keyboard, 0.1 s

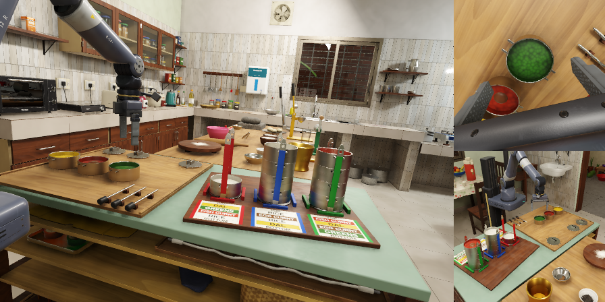R -303 170 845, 0 100 0, 59 0 -80, 110. Base. Camera 316, 2 22 98, 100 -9 0

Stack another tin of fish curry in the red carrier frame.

> a22 f8 w5
